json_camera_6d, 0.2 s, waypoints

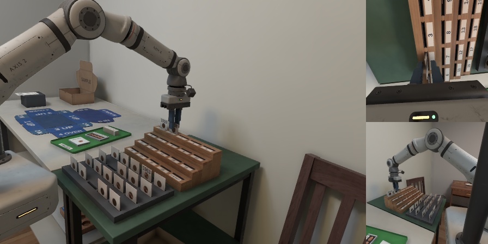R -34 13 985, -8 96 27, -74 13 -66, 17. Base. Camera 1238, 8 -96 -28
{"arm": {"position": [-0.034, 0.013, 0.985], "rotation": [0.668, 0.253, -0.700, -0.740, 0.130, -0.660], "gripper": 0.017}, "base": [0.000, 0.000, 0.000]}

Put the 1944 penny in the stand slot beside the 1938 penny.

{"arm": {"position": [-0.039, -0.020, 0.959], "rotation": [0.675, 0.252, -0.694, -0.734, 0.133, -0.666], "gripper": 0.017}, "base": [0.000, 0.000, 0.001]}
